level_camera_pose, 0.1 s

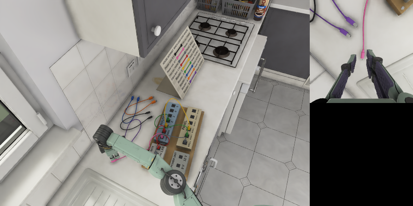R -282 1112 536, -2 99 10, 42 10 -90, 26. Base. Camera 1197, -5 79 61, 100 6 0
R430778384498599510542510410026 B500500500

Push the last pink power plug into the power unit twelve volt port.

R431781385489599498534502406026
